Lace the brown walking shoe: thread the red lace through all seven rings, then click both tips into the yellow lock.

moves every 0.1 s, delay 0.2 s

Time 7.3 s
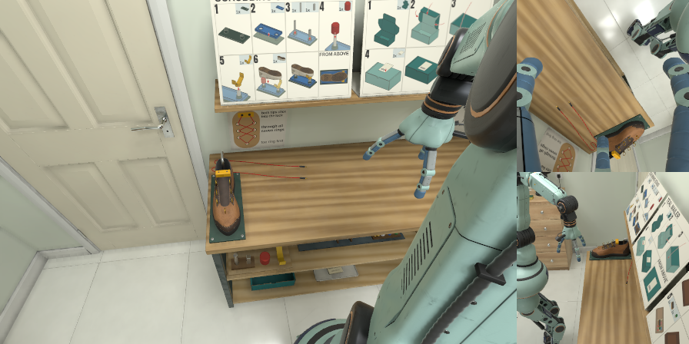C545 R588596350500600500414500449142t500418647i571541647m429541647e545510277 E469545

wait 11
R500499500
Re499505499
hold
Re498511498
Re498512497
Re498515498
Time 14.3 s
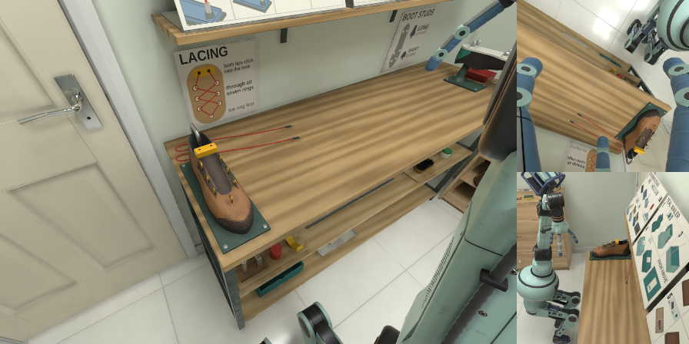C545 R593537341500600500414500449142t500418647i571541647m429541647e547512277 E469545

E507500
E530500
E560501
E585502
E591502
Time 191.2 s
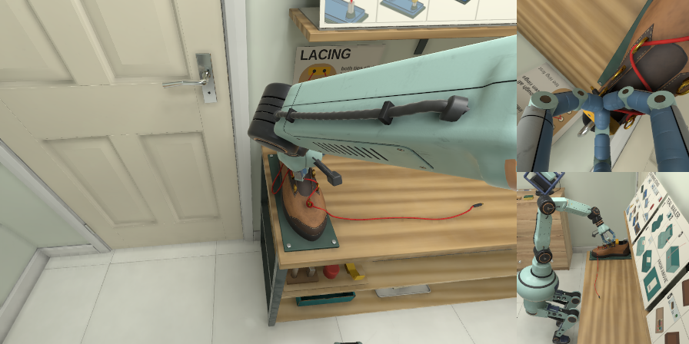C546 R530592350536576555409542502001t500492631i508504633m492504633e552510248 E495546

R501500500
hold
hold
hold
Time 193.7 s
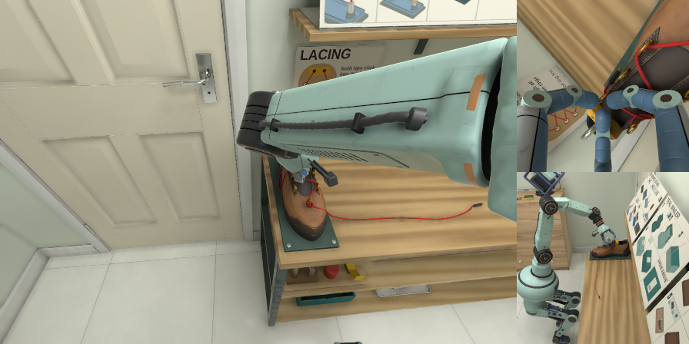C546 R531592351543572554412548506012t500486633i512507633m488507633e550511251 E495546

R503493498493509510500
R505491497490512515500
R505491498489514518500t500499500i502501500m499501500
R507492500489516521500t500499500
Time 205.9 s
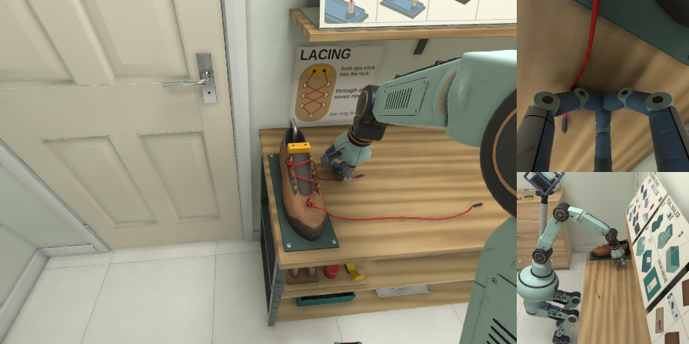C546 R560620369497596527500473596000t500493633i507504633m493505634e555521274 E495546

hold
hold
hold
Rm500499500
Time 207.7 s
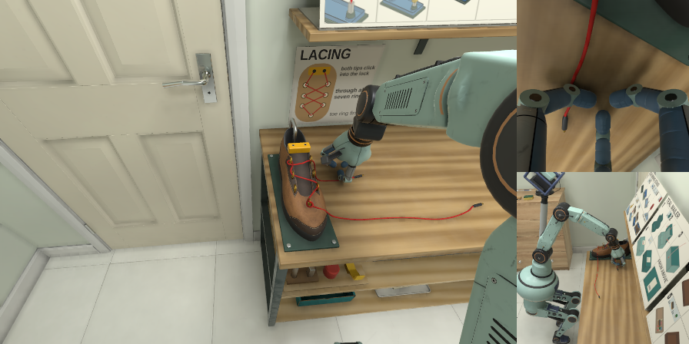C546 R560620369497596527500473596017t500483632i515508632m485509633e555521274 E495546

hold
hold
hold
hold
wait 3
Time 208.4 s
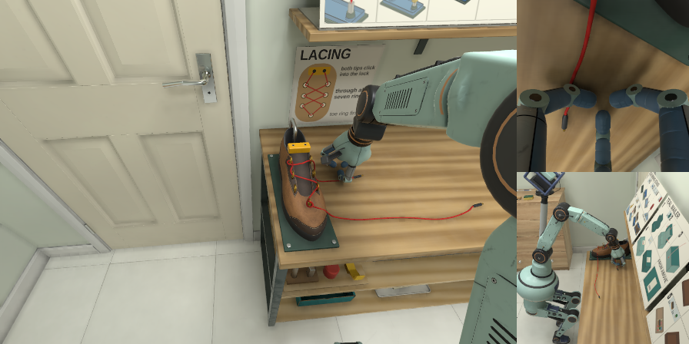C546 R560620369497596527500473596017t500483632i515508632m485509633e555521274 E495546

hold
hold
hold
hold
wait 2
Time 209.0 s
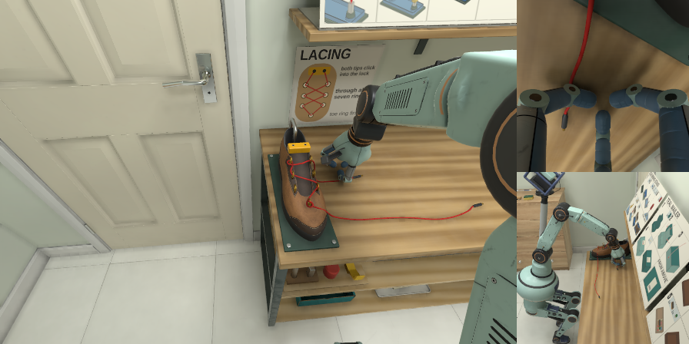C546 R560620369497596527500473596017t500483632i515508632m485509633e555521274 E495546

hold
hold
hold
hold
hold
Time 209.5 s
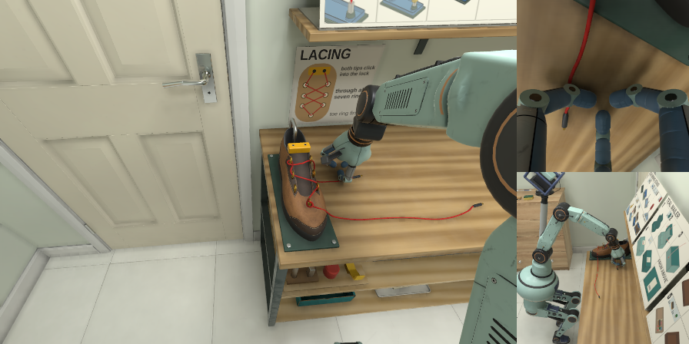C546 R560620369497596527500473596017t500483632i515508632m485509633e555521274 E495546

hold
hold
hold
hold
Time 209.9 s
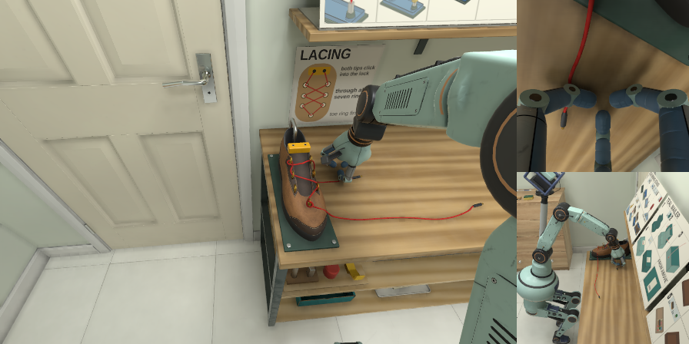C546 R560620369497596527500473596017t500483632i515508632m485509633e555521274 E495546

hold
hold
hold
hold
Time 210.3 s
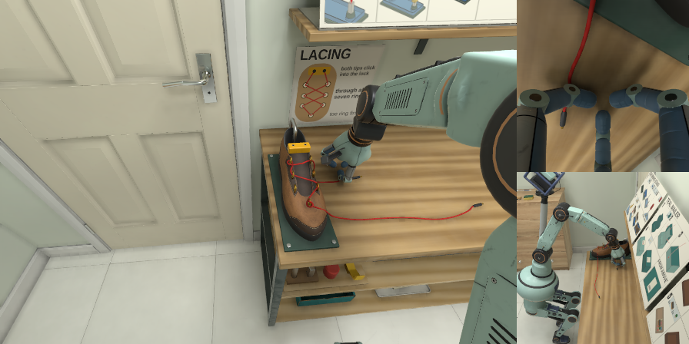C546 R560620369497596527500473596017t500483632i515508632m485509633e555521274 E495546

hold
hold
hold
hold
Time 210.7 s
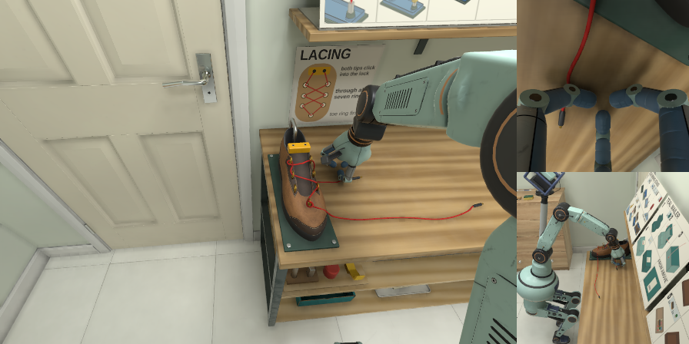C546 R560620369497596527500473596017t500483632i515508632m485509633e555521274 E495546

hold
hold
hold
hold
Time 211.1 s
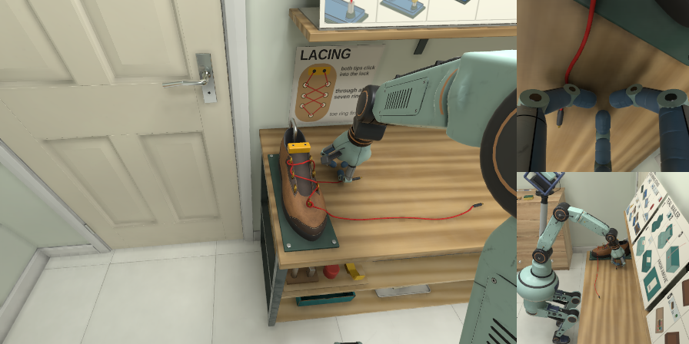C546 R560620369497596527500473596017t500483632i515508632m485509633e555521274 E495546

hold
hold
hold
hold
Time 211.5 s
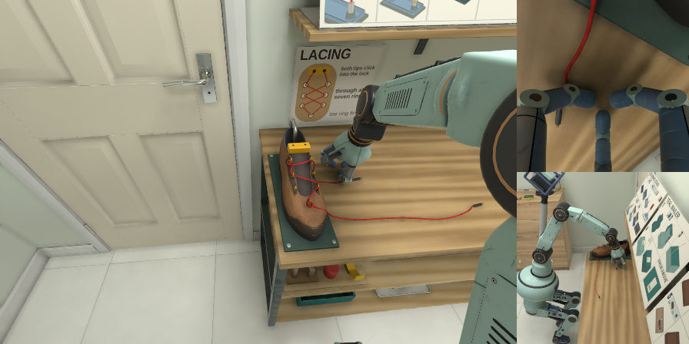C546 R560620369497596527500473596017t500483632i515508632m485509633e555521274 E495546

hold
hold
hold
hold
hold
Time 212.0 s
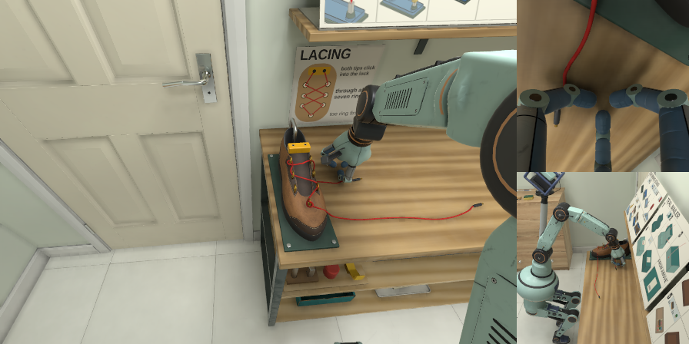C546 R560620369497596527500473596017t500483632i515508632m485509633e555521274 E495546

hold
hold
hold
hold
hold
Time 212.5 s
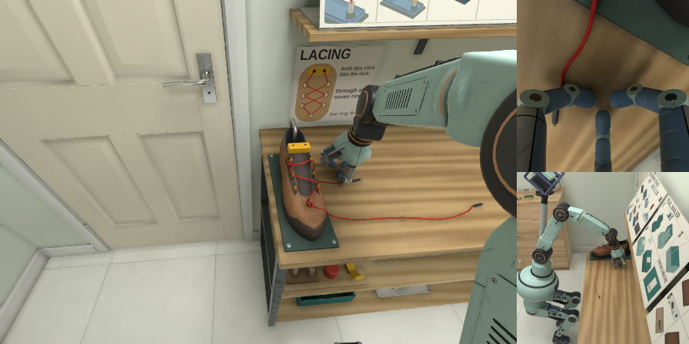C546 R560620369497596527500473596017t500483632i515508632m485509633e555521274 E495546

hold
hold
hold
hold
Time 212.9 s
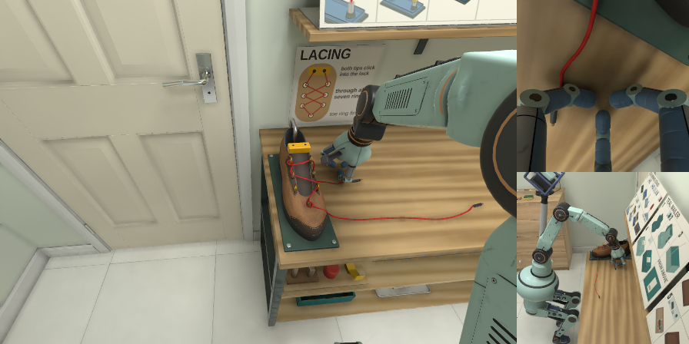C546 R560620369497596527500473596017t500483632i515508632m485509633e555521274 E495546

hold
hold
hold
hold
hold
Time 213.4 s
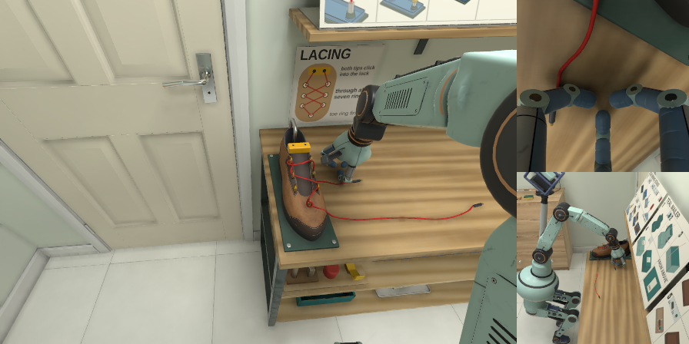C546 R560620369497596527500473596017t500483632i515508632m485509633e555521274 E495546

hold
hold
hold
hold
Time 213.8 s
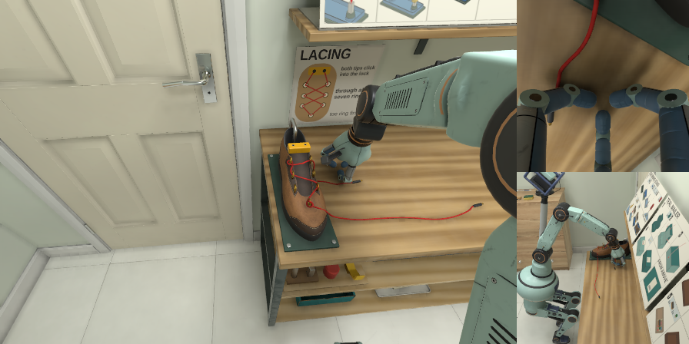C546 R560620369497596527500473596017t500483632i515508632m485509633e555521274 E495546

hold
hold
hold
hold
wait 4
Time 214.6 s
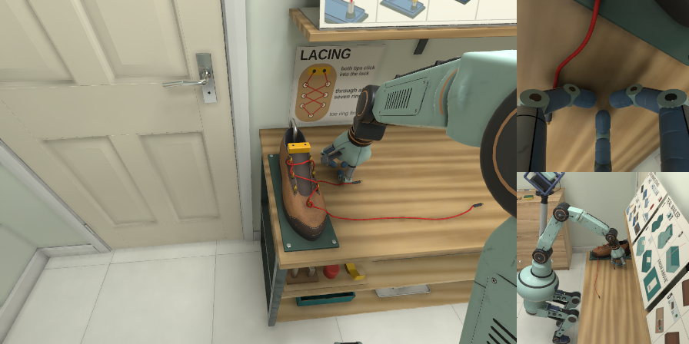C546 R560620369497596527500473596017t500483632i515508632m485509633e555521274 E495546

hold
hold
R500494500
R500488499
R500482493499499500500
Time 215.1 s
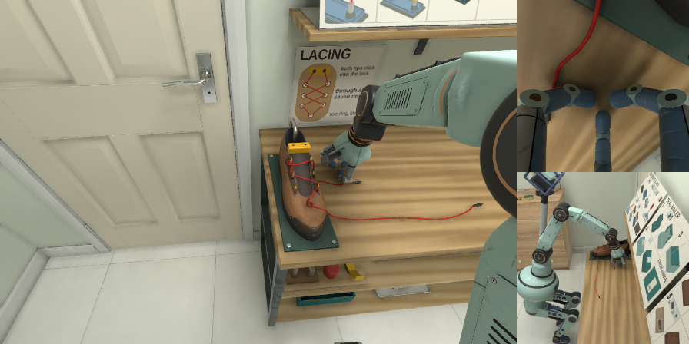C546 R560619369497596527500473596017t500483632i515508632m485509633e555521274 E495546

R501480486498498499500
R502480478498498499500
R503482471497497499500
R503483468497496499500
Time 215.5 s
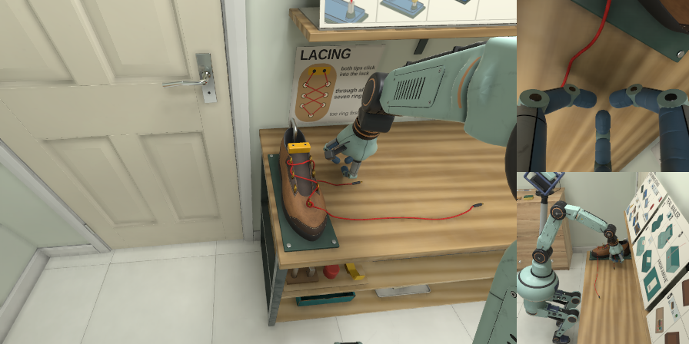C546 R560612365498597525498475597017t500483632i515508632m485509633e554518270 E495546

R503484470497496499500
R502486475497497499500
R501490482497498499500
R501495490
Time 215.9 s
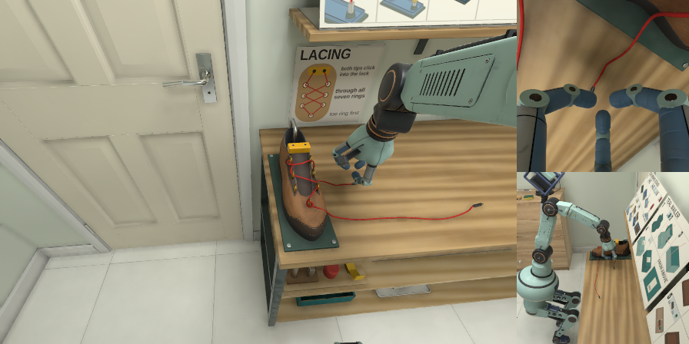C546 R561604352498598522492478597017t500483632i515508632m485509633e554513258 E495546

hold
R500500500
hold
hold
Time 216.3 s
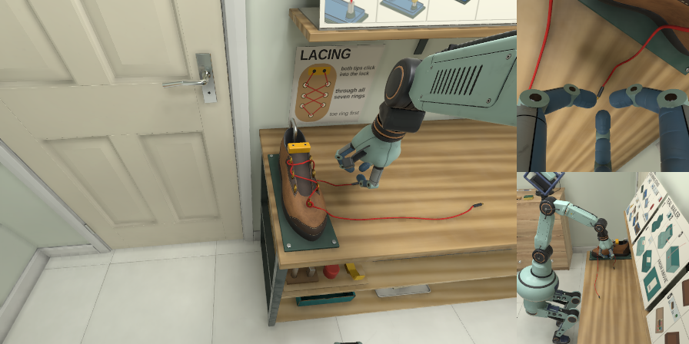C546 R562602348498598520491480598017t500483632i515508632m485509633e553512254 E495546

hold
hold
hold
hold
hold
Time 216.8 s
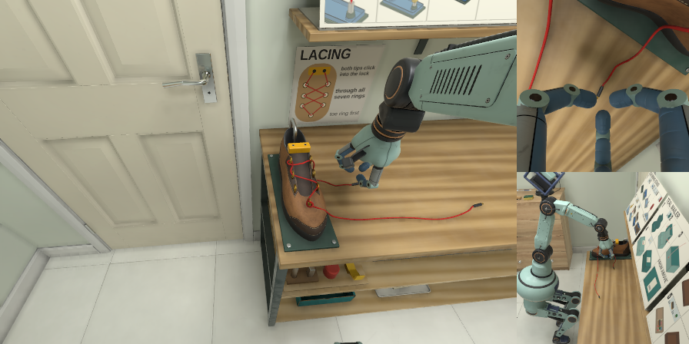C546 R562602348498598519491481598017t500483632i515508632m485509633e553512254 E495546

hold
hold
hold
hold
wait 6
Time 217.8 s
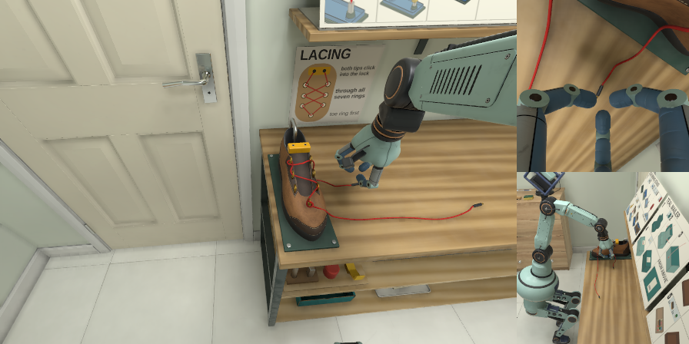C546 R562602348498598519491480598017t500483632i515508632m485509633e553512254 E495546

hold
hold
hold
hold
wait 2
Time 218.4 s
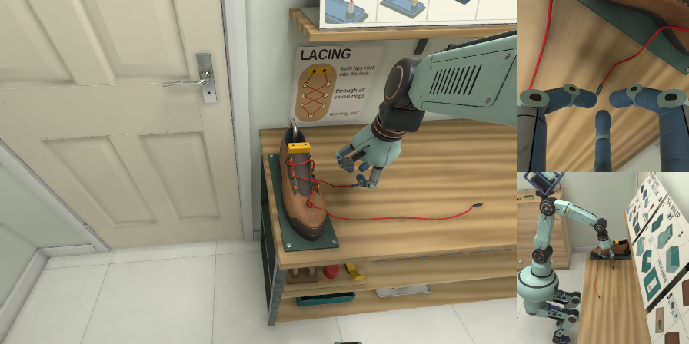C546 R562602348498598519491480598017t500483632i515508632m485509633e553512254 E495546

hold
hold
hold
hold
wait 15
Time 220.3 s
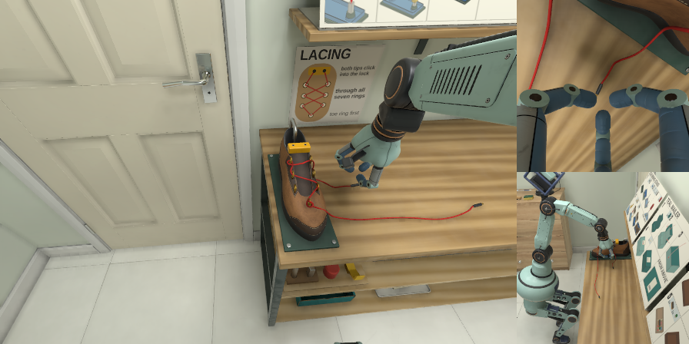C546 R562602348498598519491480598017t500483632i515508632m485509633e553512254 E495546

hold
hold
hold
hold
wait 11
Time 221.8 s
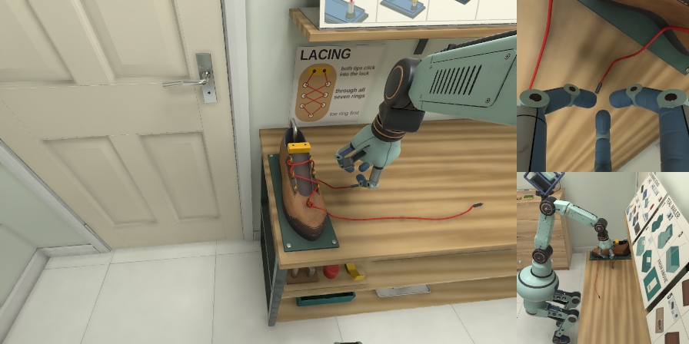C546 R562602348498598519491480598017t500483632i515508632m485509633e553512254 E495546

hold
hold
hold
hold
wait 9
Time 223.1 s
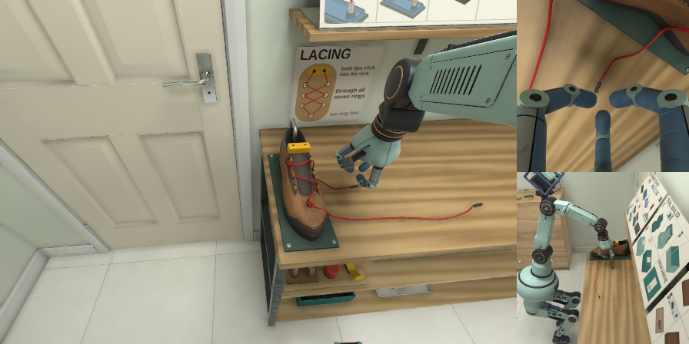C546 R562602348498598519491480598017t500483632i515508632m485509633e553512254 E495546

hold
hold
hold
hold
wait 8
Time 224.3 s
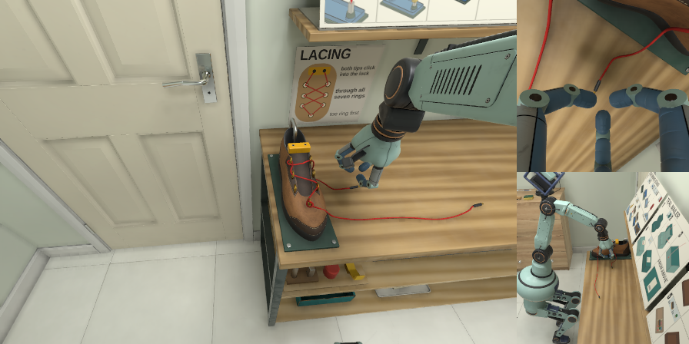C546 R562602348498598519491480598017t500483632i515508632m485509633e553512254 E495546

hold
hold
hold
hold
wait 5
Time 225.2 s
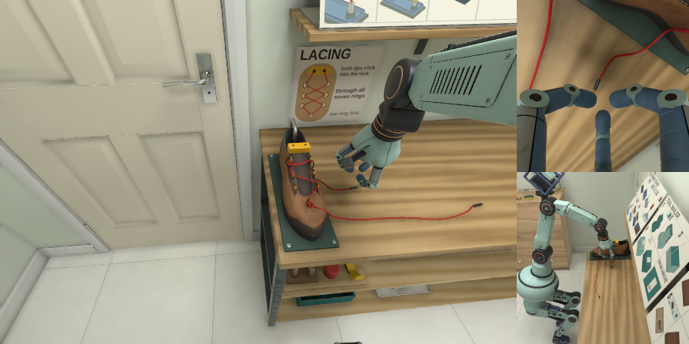C546 R562602348498598519491480598017t500483632i515508632m485509633e553512254 E495546

hold
hold
hold
hold
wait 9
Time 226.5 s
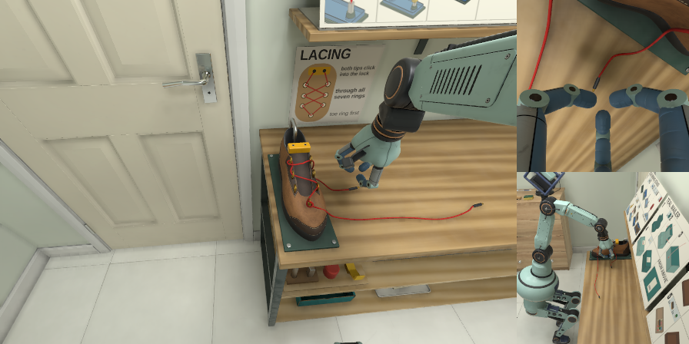C546 R562602348498598519491480598017t500483632i515508632m485509633e553512254 E495546

hold
hold
hold
hold
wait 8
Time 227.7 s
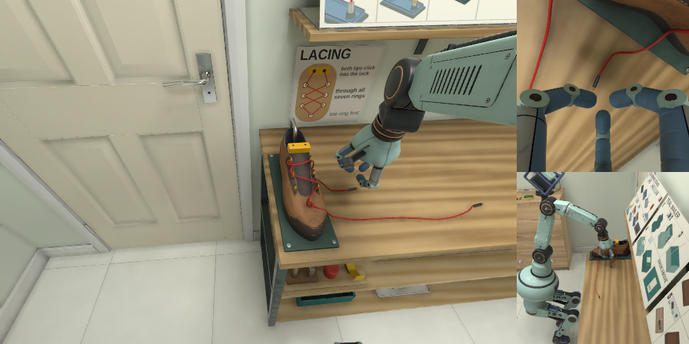C546 R562602348498598519491480598017t500483632i515508632m485509633e553512254 E495546

hold
hold
hold
hold
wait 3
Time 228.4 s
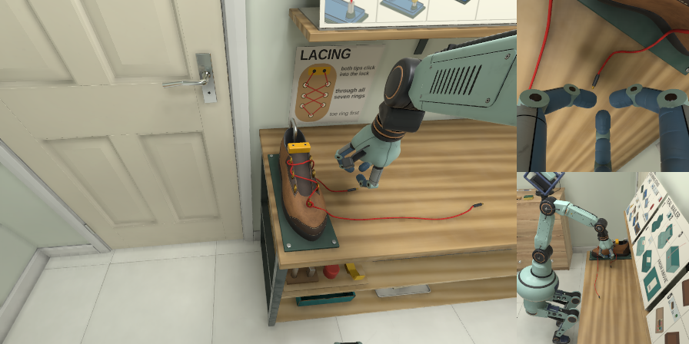C546 R562602348498598519491480598017t500483632i515508632m485509633e553512254 E495546

hold
hold
hold
hold
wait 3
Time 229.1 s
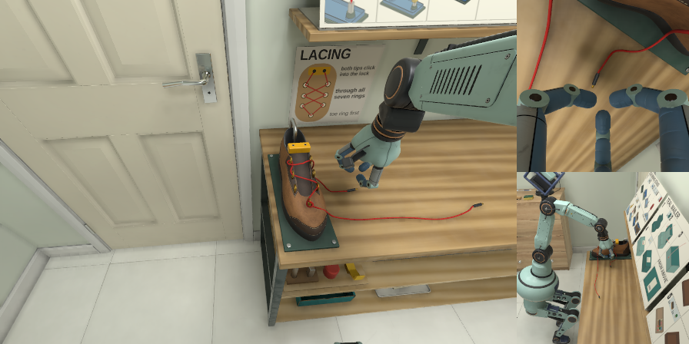C546 R562602348498598519491480598017t500483632i515508632m485509633e553512254 E495546

hold
hold
hold
hold
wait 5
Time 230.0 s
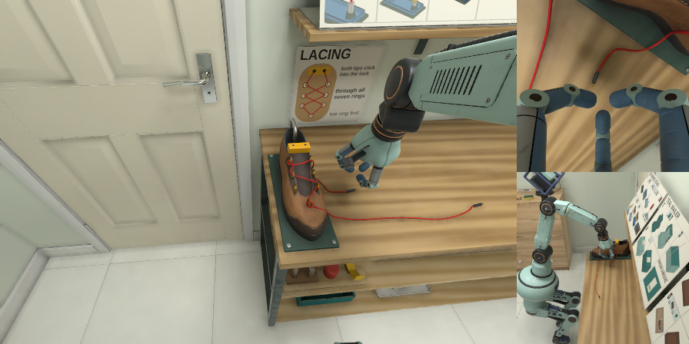C546 R562602348498598519491480598017t500483632i515508632m485509633e553512254 E495546

hold
hold
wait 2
R512501498498492497500
R526502497496484494500
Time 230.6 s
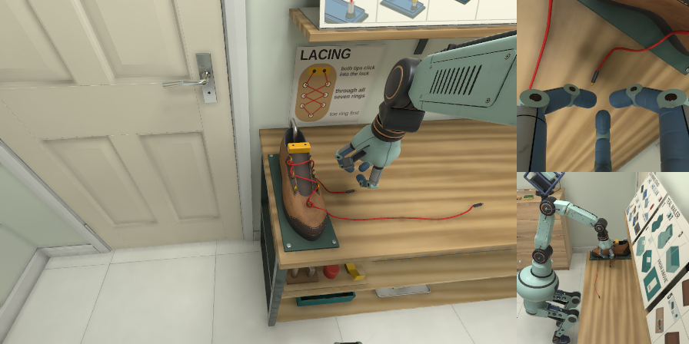C546 R562602348498598519491480598017t500483632i515508632m485509633e553512254 E495546

R538503496494477491500
R545505494492472489500
R549505494491469487500
R549505494492469487500
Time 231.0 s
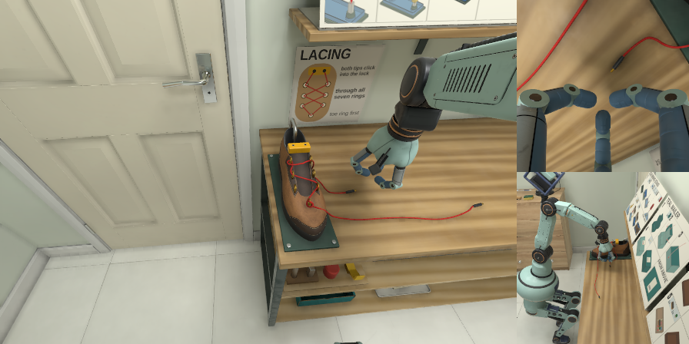C546 R574603347504599513463489592017t500483632i515508632m485509633e554513257 E495546

R548504494492470487500
R549504493491469487500
R549505493491469487500
R549505493492469487500
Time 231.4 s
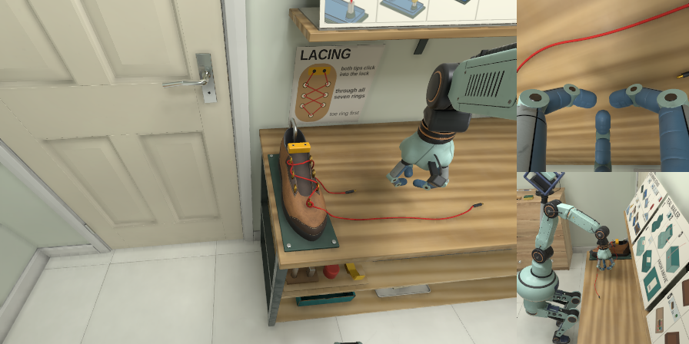C546 R596605344518598505426510566017t500483632i515508632m485509633e557514262 E495546

R549505493492469487500
R549504493492469487500
R549505493492469487500
R547505493492470487500
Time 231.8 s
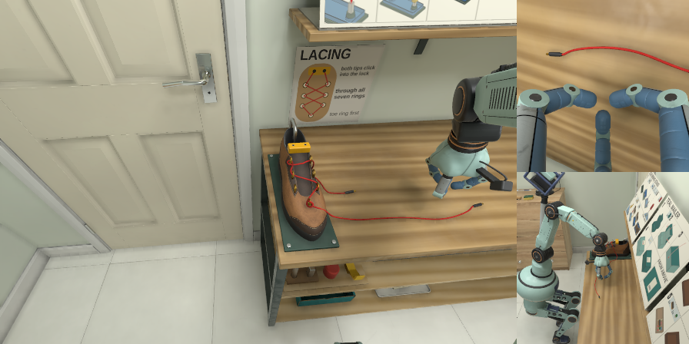C546 R617607341533594505408531524017t500483632i515508632m485509633e560516264 E495546

R540504494494475489500
R530503495496482491500
R516501498498490495500
R505500500499496498500
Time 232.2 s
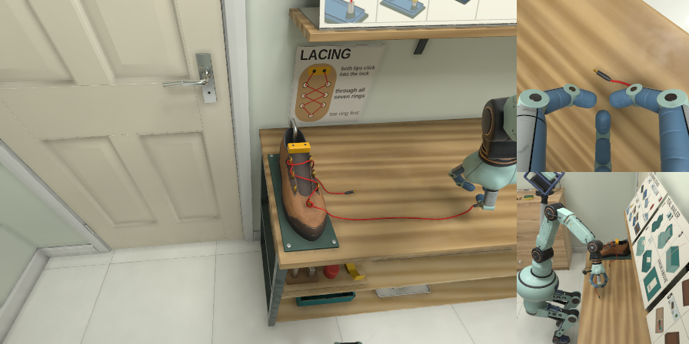C546 R636609338544589511413545483017t500483632i515508632m485509633e564517265 E495546

hold
hold
hold
hold
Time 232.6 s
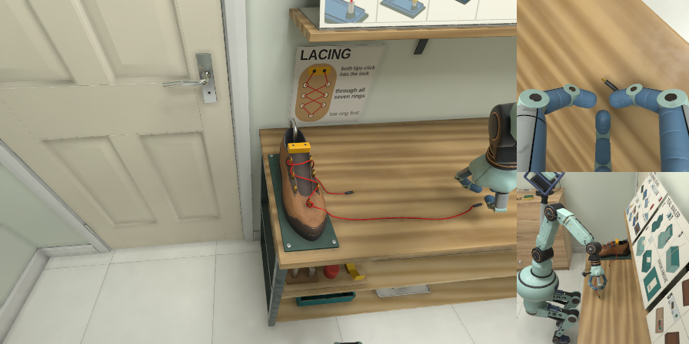C546 R639609338546588513415548477017t500483632i515508632m485509633e564517265 E495546

hold
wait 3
R502510499
R504519499
R505522500
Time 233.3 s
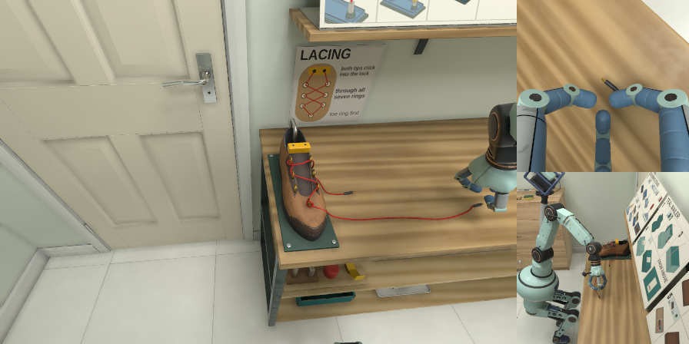C546 R639609338546588513415548477017t500483632i515508632m485509633e564517265 E495546

R504519500
R502517500
R500513500
hold
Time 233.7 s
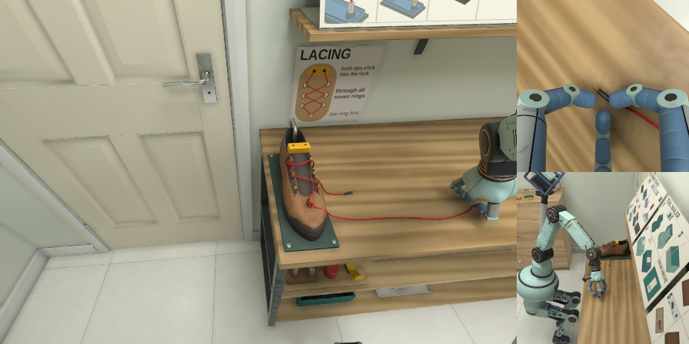C546 R641618338546588513415548477017t500483632i515508632m485509633e567519269 E495546

R500502500
hold
hold
hold
hold
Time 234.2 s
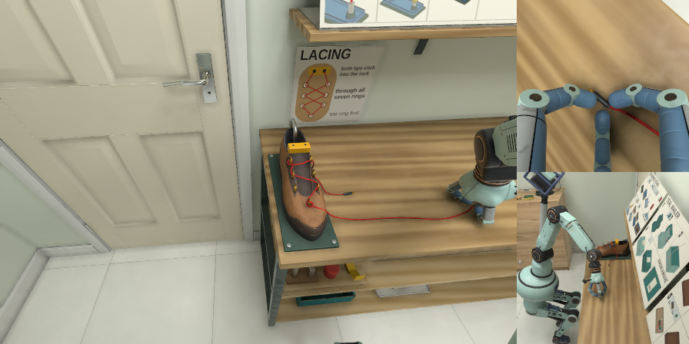C546 R641621338546588513415548477017t500483632i515508632m486508632e568519270 E495546

Ri499501501m500501501
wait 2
R501501500500501499500
R501502500m500502501
hold
Ri501502501
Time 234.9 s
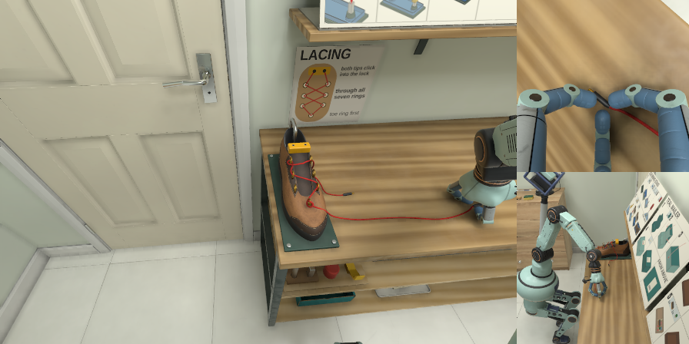C546 R641621338547588513415548477016t500483632i514508632m486508632e568519270 E495546

hold
hold
Ri501502502m500502502
hold
hold
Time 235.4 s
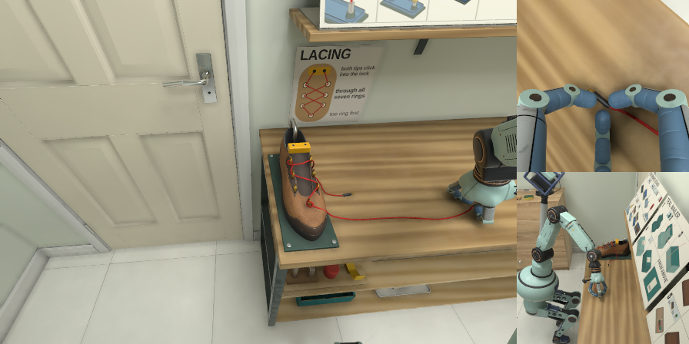C546 R641621338547587513415548477016t500483632i514508632m486508632e568519270 E495546

R501502500m499502502
hold
Rt500505500i496498501m504498501
R501502500i496498500m504498500
